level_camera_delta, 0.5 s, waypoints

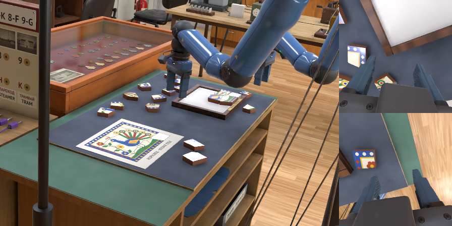R 443 612 1984, 0 100 0, 57 0 82, 61. L 88 611 1750, 0 100 0, 55 0 -84, 71. Base. Camera 687, 4 37 93, 99 -10 0

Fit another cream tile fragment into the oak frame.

L419530461500542500500 B500500500
